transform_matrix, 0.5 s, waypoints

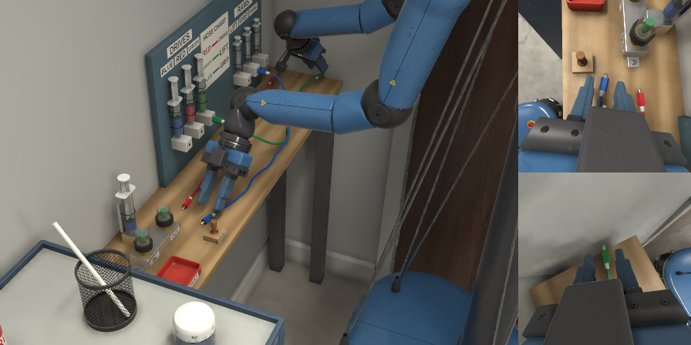R 501 -369 47, -19 -60 -78, -95 30 0, 32. L 495 316 48, 11 61 -78, 98 -19 0, 32. Base. Camera -79 1339 976, 33 -74 -59, -91 -41 -1
right matrix: -0.232 -0.955 -0.187 0.501 -0.740 0.298 -0.603 -0.369 0.631 -0.001 -0.776 0.047; gripper: 0.032
left matrix: 0.149 0.982 0.114 0.495 0.768 -0.187 0.613 0.316 0.623 -0.004 -0.782 0.048; gripper: 0.032
base: 0.000 0.000 0.000

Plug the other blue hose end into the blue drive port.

right matrix: -0.230 -0.956 -0.185 0.499 -0.742 0.295 -0.603 -0.376 0.630 -0.001 -0.776 0.017
left matrix: 0.149 0.982 0.114 0.496 0.768 -0.188 0.612 0.322 0.623 -0.003 -0.782 0.019
